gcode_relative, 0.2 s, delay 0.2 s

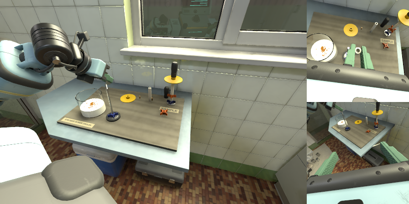R 434 -57 288, 22 89 -39, 98 -21 5, 110. L 439 486 221, 67 25 -70, 34 -94 0, 15. Base. Camera 215 58 432, 62 54 -58, 66 -75 0

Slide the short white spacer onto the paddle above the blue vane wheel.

T2 G91 G1 X-0.2 Y4.0 Z-1.0 A0.3 B-0.1 C0.0 S13.6
